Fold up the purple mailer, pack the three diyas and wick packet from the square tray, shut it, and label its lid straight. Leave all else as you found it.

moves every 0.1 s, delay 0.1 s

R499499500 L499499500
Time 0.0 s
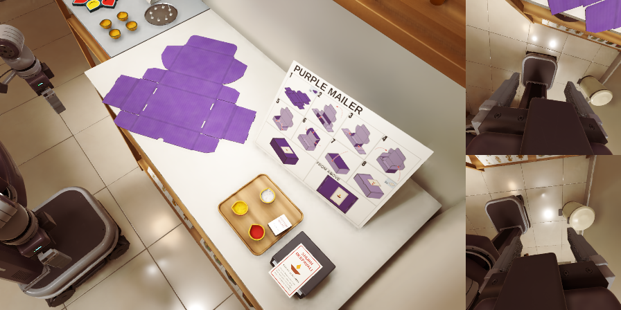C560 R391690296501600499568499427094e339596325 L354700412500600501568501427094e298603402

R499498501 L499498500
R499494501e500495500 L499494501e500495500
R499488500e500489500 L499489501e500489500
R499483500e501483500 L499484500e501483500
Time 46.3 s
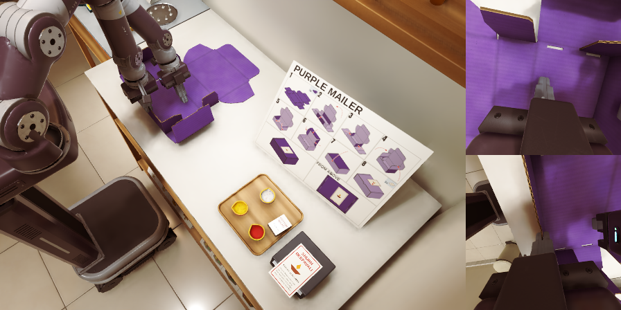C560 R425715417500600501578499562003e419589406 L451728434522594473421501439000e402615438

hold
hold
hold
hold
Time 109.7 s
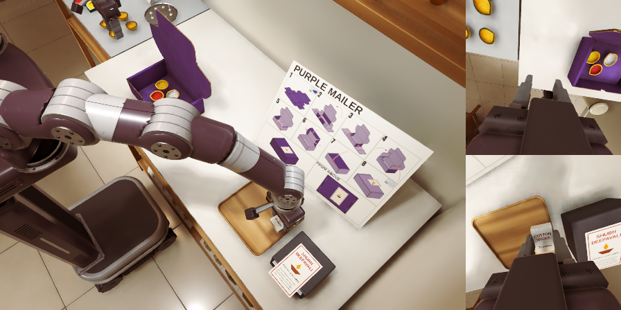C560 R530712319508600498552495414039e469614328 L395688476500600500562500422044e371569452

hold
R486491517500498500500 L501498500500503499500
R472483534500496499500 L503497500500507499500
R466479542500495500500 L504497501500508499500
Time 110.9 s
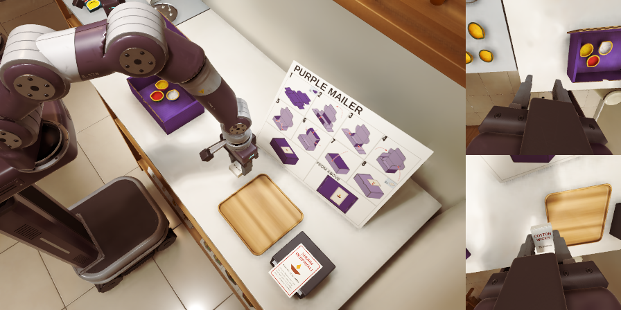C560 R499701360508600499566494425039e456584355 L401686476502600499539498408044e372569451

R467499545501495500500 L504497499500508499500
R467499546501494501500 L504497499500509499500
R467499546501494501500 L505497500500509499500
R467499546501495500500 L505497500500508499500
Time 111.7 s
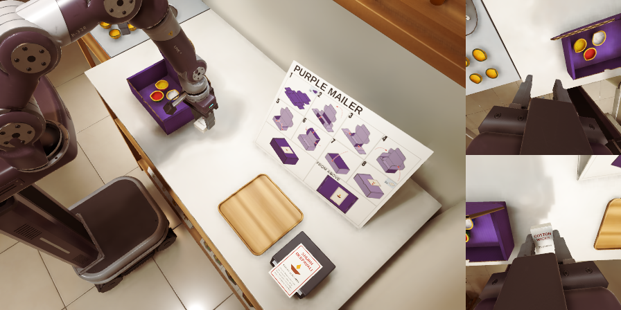C560 R472701398508600501577494436039e441582380 L406684476504600498515497401044e373569451

R468500546501495500500 L505497500499508499500
R468501545501494500500 L505496499499508499500
R469506543500494501500 L505496499500508499500
R474520536501496501500 L506496499500508499500
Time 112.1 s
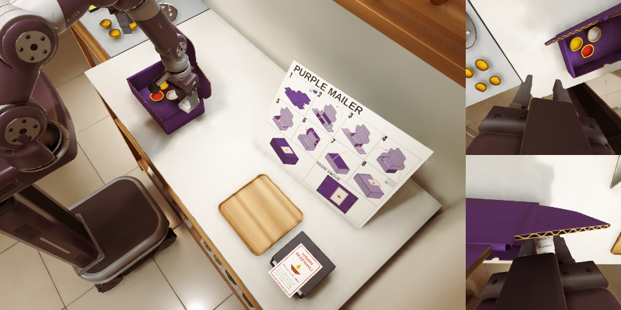C560 R459702417508600501581494442039e431584392 L409683477505600497503496400044e374569450

R482536525501497500500 L506497500500508499500
R490548513502498500500 L506497499500508500500
R496550504502499501500 L506497499500508500500
R499536500 L506497498500508499500
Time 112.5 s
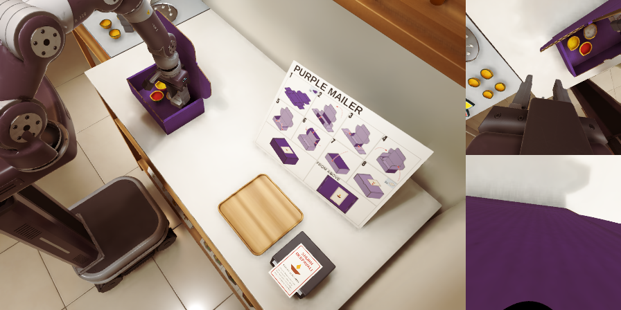C560 R452718426507600502583495445039e431600400 L411682477505600496491496400044e375570450

R500519499501500500510 L505496498500508499500
R499506499 L505496499500508499500
R499498499 L505496499500508499500
R499478499 L505497499500508499500
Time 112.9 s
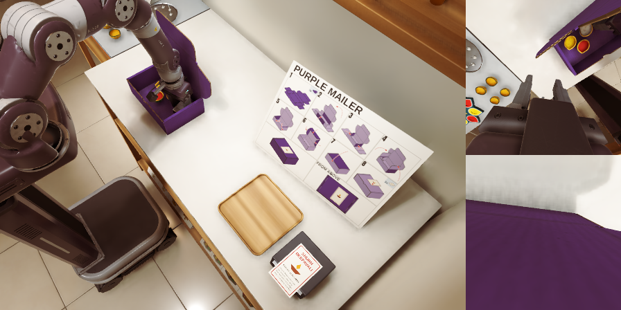C560 R452725426506600503583496445049e431604401 L414681477506600495480496402044e375570450

R500457499500500499500 L505497499500508499500
R501446498 L505496499500508499500
R502448496499499500500 L505496499500508499500
R503458492499493501500 L505497499500508499500
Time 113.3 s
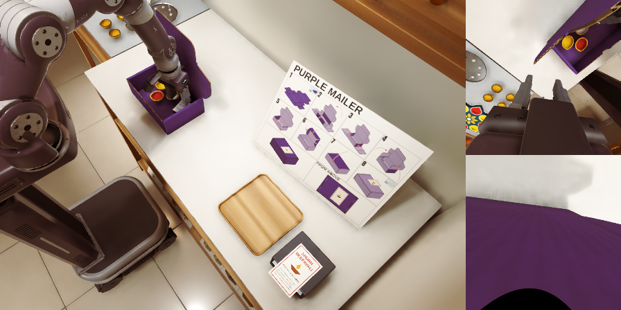C560 R452708426508600503584495445049e428587396 L416680477506600494468496405044e376570450

R505469489500486501500 L506497499500508499500
R508475487501482501500 L506497500500508499500
R509477485501481502500 L506497499500509499500
R509478483500481502500 L506496499500509499500
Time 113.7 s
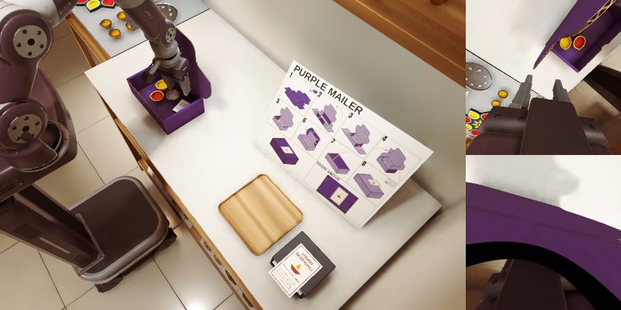C560 R455695421506600505593496463049e429577389 L419679477506600493457496410044e377571450

R508479483500481501497 L506496499500508499500
R508479483501481501500 L505496499500508499500
R509479484501481501500 L505497499500508499500
R509479484501481501500 L505497499500508499500
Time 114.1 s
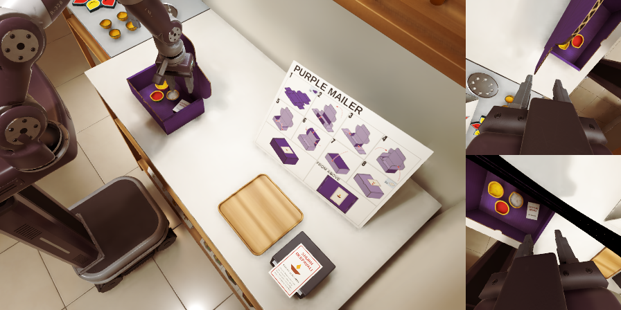C560 R459686415502600508600498490046e430571381 L421678477507599492446497416044e378571450

R509480485500481501500 L505497499500508499500
R510481488500481502500 L505496500500508499500
R512484493501481502500 L505496500500508499500
R515488499501481501500 L505497500500508499500
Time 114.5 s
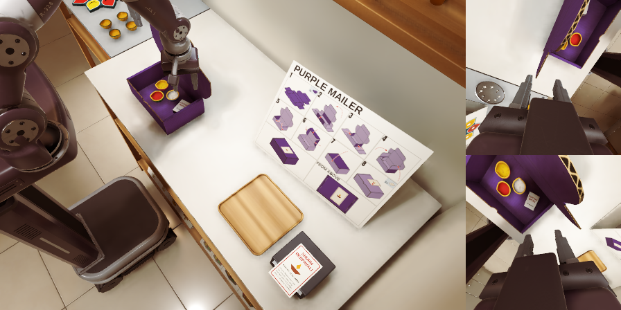C560 R463678409498600509598500518046e432567375 L424677477507599491436497423044e379572451

R517491505501481501500 L505497499500508499500
R519493510501481501500 L505497499500508499500
R520495514501481501497 L505497500500508499500
R520496515501481501497 L505497500500508499500
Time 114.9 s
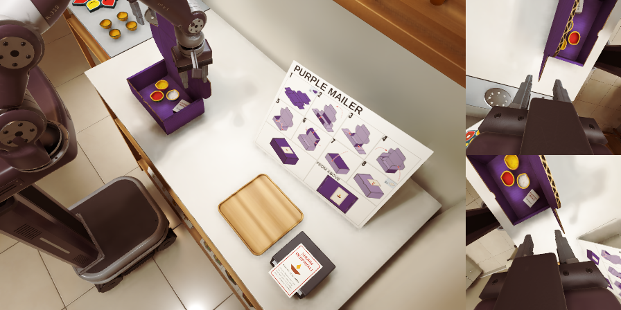C560 R471675412494599509589502545046e436570376 L426676477507599490427498431044e380573451

R519497515501482501500 L505497499500507500500
R512498509501489500500 L503497499500505500500
hold
hold
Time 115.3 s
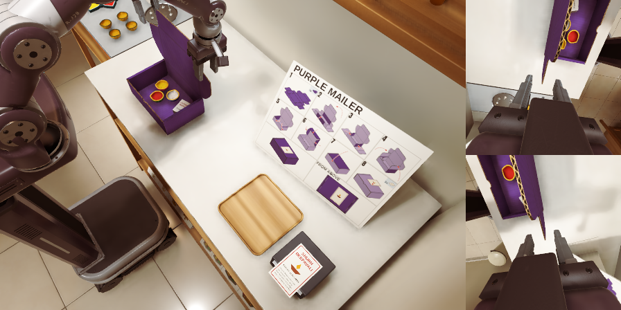C560 R478674417491599508578502562043e440574379 L428675477506599489422498438044e381574451

L498499499
R499499500500500500500
hold
hold
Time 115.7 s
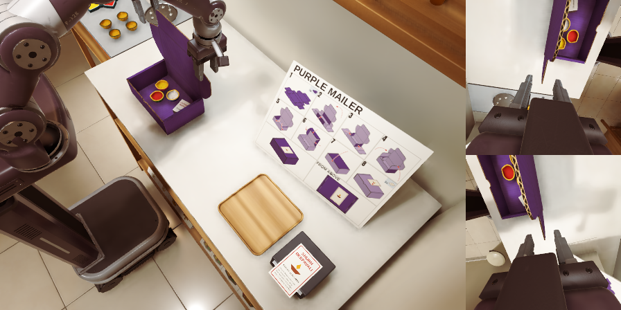C560 R478674417491599508578502562043e440574379 L428675477506599489422498438044e381574451

hold
hold
R497513499500501500497 L500514497500499500496
R497526498 L501528496500499500490
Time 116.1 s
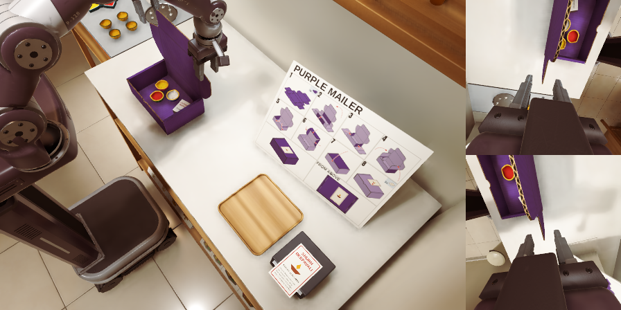C560 R478674417491599508578502562043e440575379 L428675477506599490422498438041e382575451

R498524499500500500494 L502525497
R499513500 L501513499
R498503500501500499500 L499504499
hold
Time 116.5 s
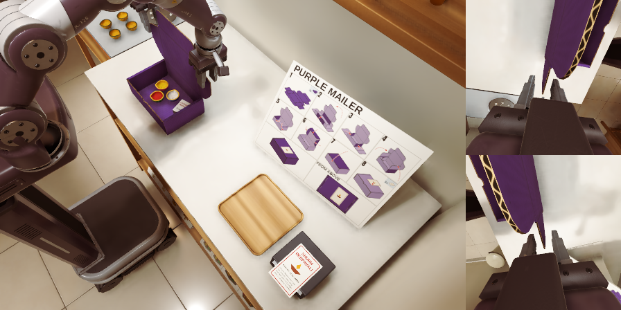C560 R477683417491599508578502562034e442579381 L429685477506599489422498437034e384579452

hold
R499500499500500500466 L499499499500500500466
R500500499
hold
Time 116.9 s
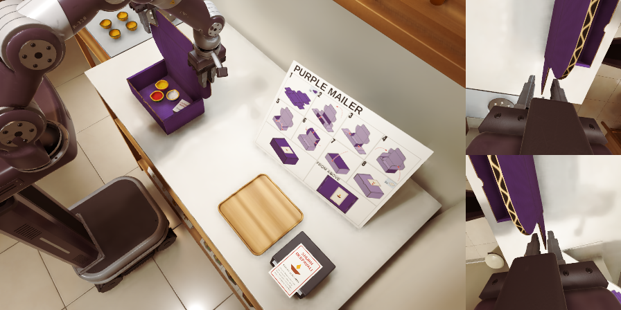C560 R477683417491599508579502562002e442579381 L429684476506599489422498437013e384579452

hold
R499499499500502500500 L499499499500498499500
R497499498500508500500 L497499498500492500500
R494498496500515500500 L495498496500485500500
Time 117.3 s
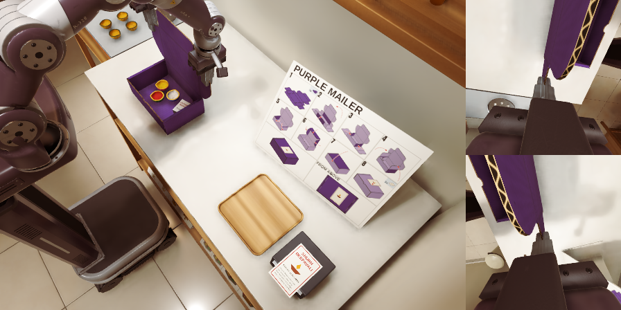C560 R477683417492599509580502560002e441578380 L429684476506599489424498435002e384579452

R493498495499518500500 L494498494500481500500
R492498496499520500500 L494498493500480500500
R492498496499520500500 L494498493500481500500
R492498497499520500500 L495497493500480500500
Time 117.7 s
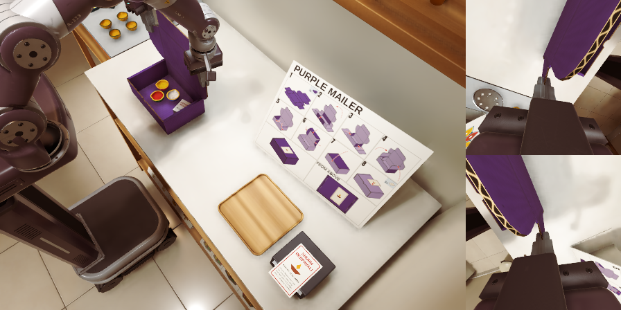C560 R474683416495599511593501537002e439575379 L427684474509599492444498418002e382576450

R491498497499519500500 L496497493500480500500
R492498498499519500500 L496498493500480500500
R491498498499520500500 L496498493500481501500
R492498499499520500500 L497498492500481501500
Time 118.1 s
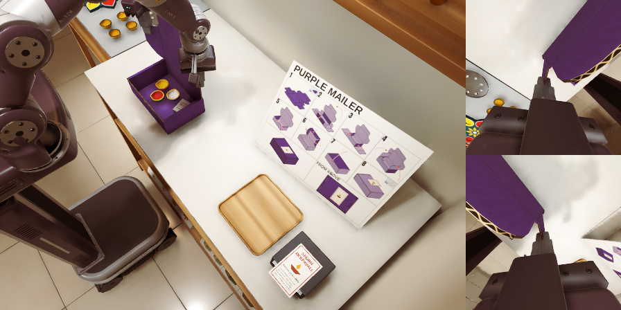C560 R471682415498599511600501509002e436573379 L425684471510599495469498405002e381573447

R492498499499519500500 L498498492500480500500
R492498500499519500500 L498498492501480500500
R492498501499520499500 L499498493501481501500
R492498501499520500500 L499498492500481501500
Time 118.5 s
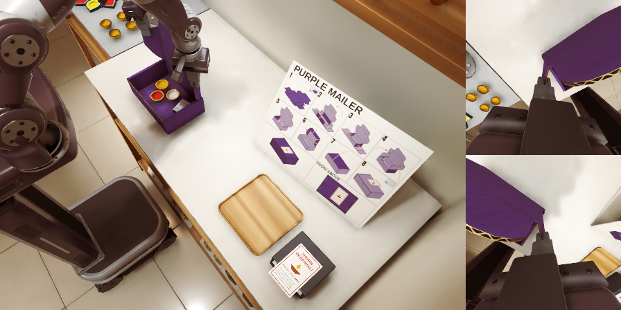C560 R468682415502599511598501480002e433571379 L425683468511599499498499400002e381571444

R492499501499519500500 L499499492500481500500
R492499502499519499500 L499499492500480500500
R492499503499519500500 L500499492500480500500
R493499503500520500500 L501499492500480500500
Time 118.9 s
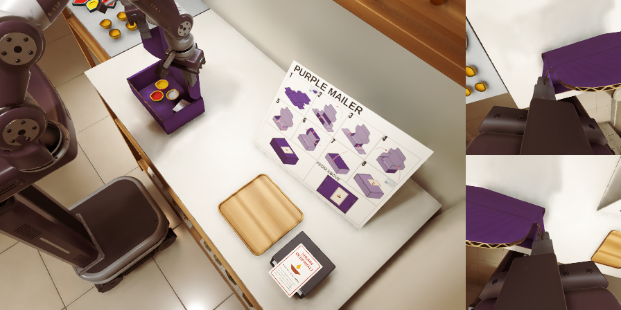C560 R465682416505599509589500454002e431570381 L425683465510599502526500403002e382570442

R493499503500520500500 L502499493500481500500
R494499504500519500500 L503499493500481500500
R494499504500520500500 L503499493499480500500
R494499505500520500500 L503499493499480500500
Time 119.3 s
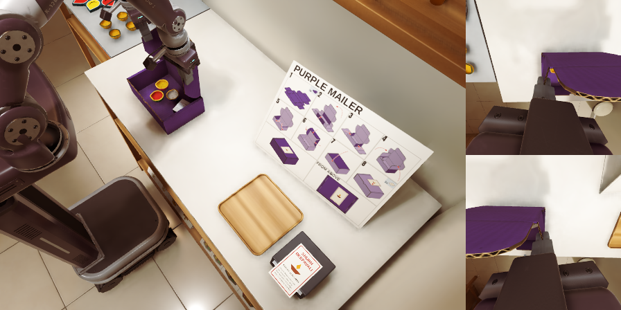C560 R463682418507599507572500431002e429570382 L427683462509599505552500415002e383570439

R494499505500520500500 L503499493499480500500
R494500504501518500500 L503499493500481499500
R492502500506512497500 L498501492501488493500
R489504495511506494500 L492504491502495487500
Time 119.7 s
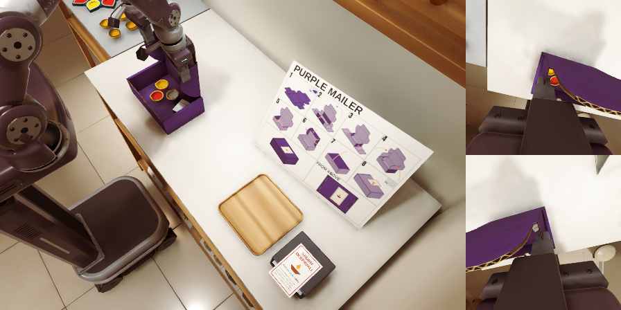C560 R461682420510599506551500414002e426570384 L428683460508599508573500431002e384570437

R487505492514502493500 L488506489502499484500
R486506491515500493500 L488507489502500484500
R488507492514499492500 L489508491503500485500
R487509493513501490500e498501498 L490509491505499486500e492506495
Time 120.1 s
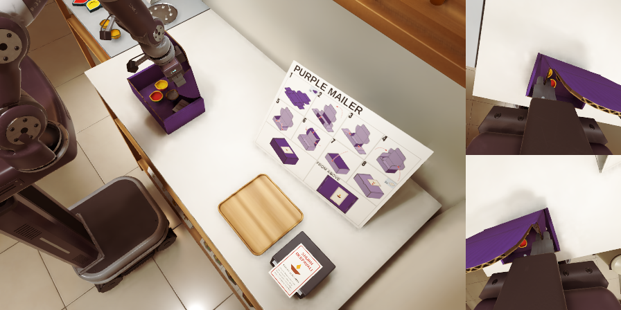C560 R456685417521595524553510416003e424568379 L424686456529595513570489429003e379568436

R486511494510506487500e497503505 L492509489505495489500e496508490
R489510493508505484500 L494506492506496492500
R492511492508504482500 L495505494506497494500
R494512492509502484500 L495505494506497495500
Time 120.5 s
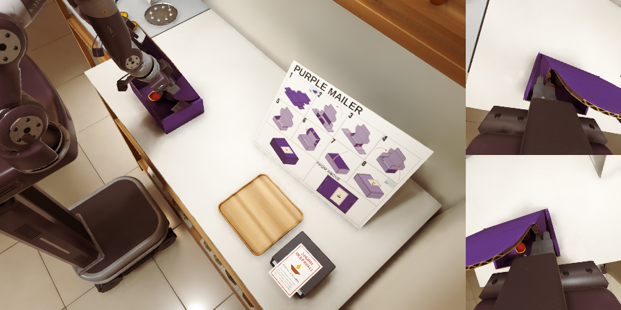C560 R452689414541586532551508414002e420573385 L421689454540587528571489431002e380572431

R495513492510499484500 L493508493507498493500
R495515491509497484500 L491510494510499492500
R496516492508496485500 L490512495511501491500
R496515493507497487500 L490514496510502491500
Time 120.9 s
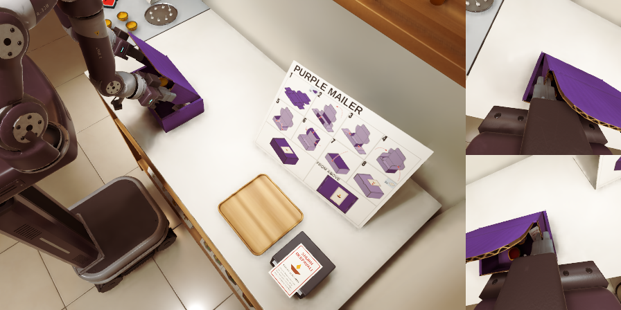C560 R449694412557570544555508417002e418588392 L419693452549576541572491431002e385581426

R497511494504498492500 L490516497511503491500
R498505496500499497520 L491515498511503492500
R498502496498499500500 L495508500508501494500
R496500494497497501519
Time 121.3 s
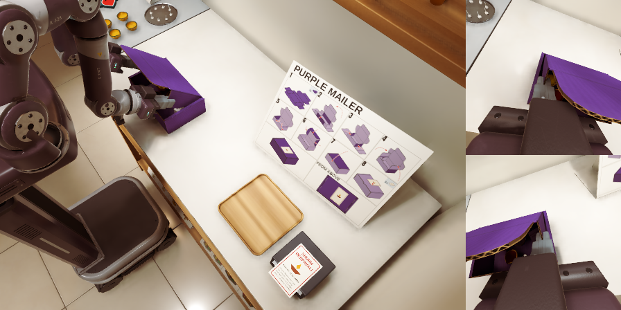C560 R449698410564560549558505418021e417596395 L416699450560563549567493426002e389594423

R492493490497496500500
R489487485497497499504 L499499499
R500488476497498499500
R515492469498499501508
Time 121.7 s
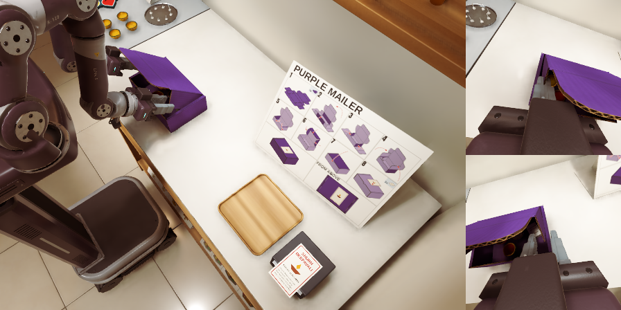C560 R446695405562562549561501421030e419592391 L416699450561562550567493426002e389595422

R518495474500505505500
R511497483501512509508
R506497489502515510500
R504496491502515510508
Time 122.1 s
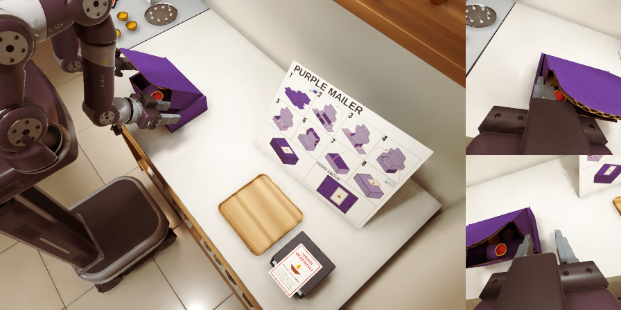C560 R452693396560567543553506415046e427587384 L416699450560562550567494426002e389595422

R505496490502515510500
R506496490502516511508
R506497490502516511500
R505497490502516511509
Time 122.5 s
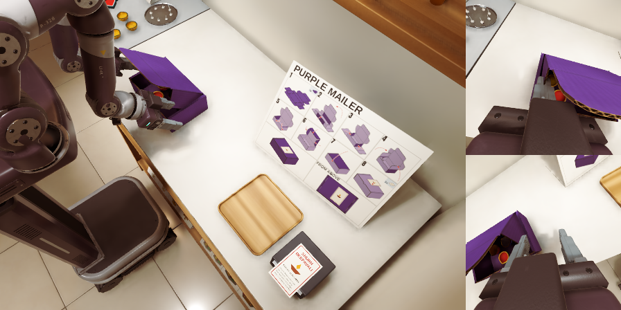C560 R455692392558575532531516406062e427579380 L416699450560562550567494426002e389595422

R504496491502515511500
R503494493502515511508
R502492496504514512500
R500491498505513513504
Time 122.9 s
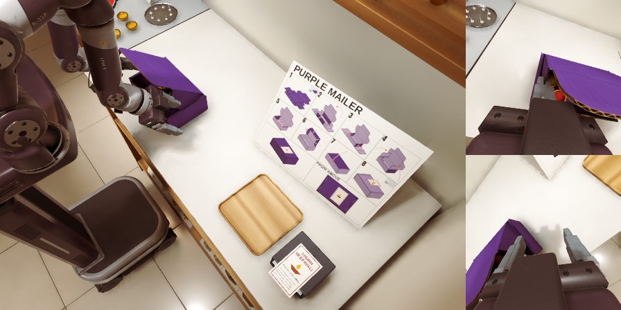C560 R457690389551583522506522403079e427572375 L416699450560562550567494426002e389595422

R499492499504510511500
R498493500503507509504
R498494501503506508500
R498494501503506507503
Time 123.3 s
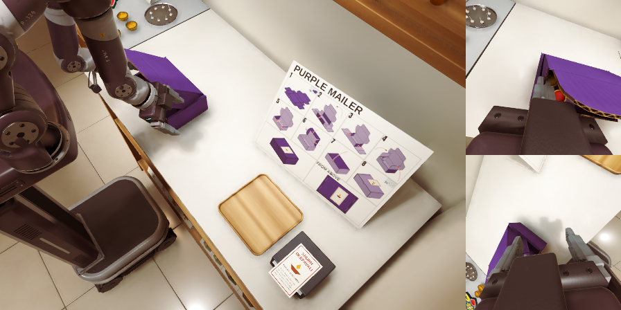C560 R457687388540589521489528405087e427567370 L416699450560562550567494426002e389595422

R497494502503506507500
R497495502502507507504
R497496502502507507500
R496496503502507508500
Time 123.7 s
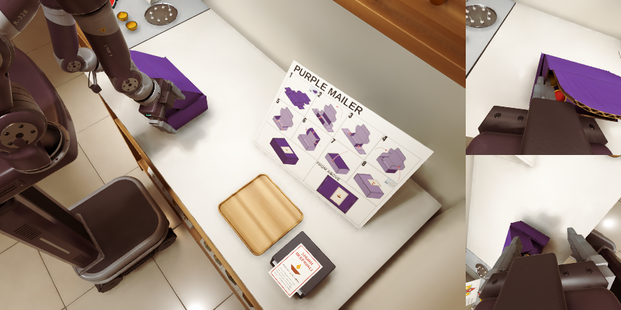C560 R456685389533592521477529407094e426564368 L416699450560562550567494426002e389595422

R495496504502510509500
R494496506501514510500
R493497508499516511500
R491499509498516511500
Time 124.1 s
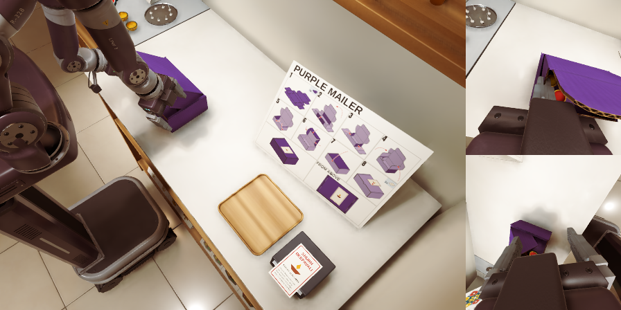C560 R455684391523596518458527413094e425562369 L416699450560562550567494426002e389595422

R491500509498516510500
R491500509498516509500
R492499509497516507500
R492499509497515506500
